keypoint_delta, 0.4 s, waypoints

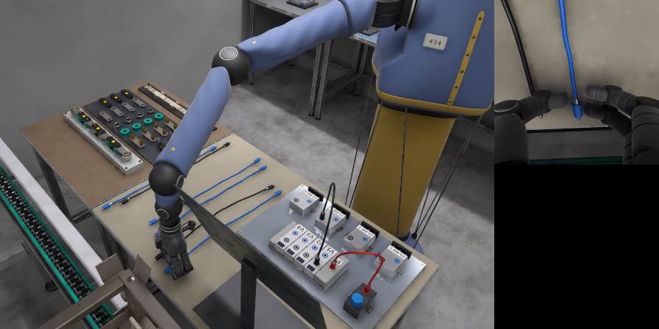R -217 1084 769, -5 100 -6, 61 -2 -79, 22, tips 0 -23 159, 15 21 160, -15 22 160. Base. Camera 1087, 1 65 76, 100 -2 0

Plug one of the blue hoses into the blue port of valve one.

R500500500507500491494500508t500505500i500495500m500494500
